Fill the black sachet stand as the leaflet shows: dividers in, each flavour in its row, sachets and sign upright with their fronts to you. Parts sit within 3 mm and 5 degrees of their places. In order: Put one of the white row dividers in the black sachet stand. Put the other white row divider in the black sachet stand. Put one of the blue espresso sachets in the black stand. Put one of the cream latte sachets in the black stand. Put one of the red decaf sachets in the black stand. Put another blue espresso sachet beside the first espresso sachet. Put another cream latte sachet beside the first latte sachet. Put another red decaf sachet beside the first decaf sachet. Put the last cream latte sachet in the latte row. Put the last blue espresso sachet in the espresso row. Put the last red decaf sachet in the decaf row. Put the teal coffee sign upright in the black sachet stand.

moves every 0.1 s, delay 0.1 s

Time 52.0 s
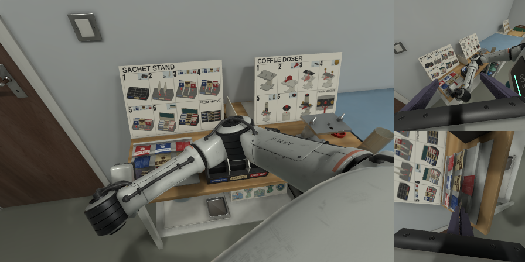C545 R451631337489567573508574433003e523576324 L448531281548553570585493447128e377557215

R529480505486523520500
R535481511484530524500
R538481514483534524500
R538481515483536522500e541504505
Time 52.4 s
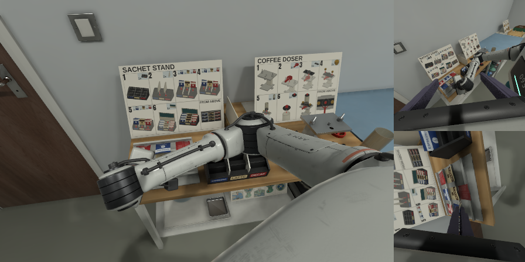C545 R462623337491577563466557425003e536577328 L448531281548553570585493447128e377557215

R538480515483537521500e539487511
R538480514483538519500e539469517
R538480514483539516500e540460517
R538479514484540514500e540459512
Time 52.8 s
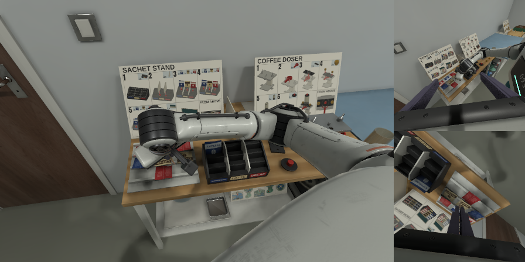C545 R480614343493589545415519450003e554572333 L448531281548553570585493447128e377557215

R538480513484541513500e539470504
R538483513484542510500e536477499
R538486513484543508500e532482496
R538489513485543506500e527488494
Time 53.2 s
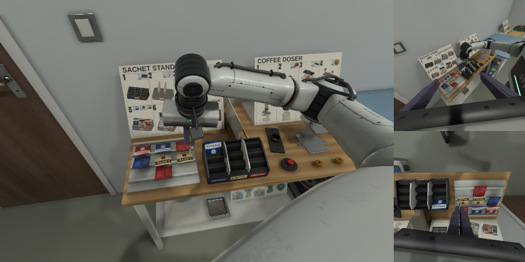C544 R497605349497597525401494509003e572558335 L448531281548553570585493447128e377557215

R538493513485543503500
R538497513486543501500
R538500513487543499500
R537502513488540496500
